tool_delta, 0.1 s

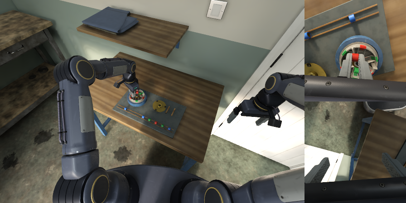R 392 523 284, 0 100 0, -100 0 10, 110. L -127 681 567, 0 100 0, -62 1 79, 13. Base. Camera 784, 0 80 60, 100 0 0

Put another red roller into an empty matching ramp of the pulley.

R500500500 L494514508500500509495
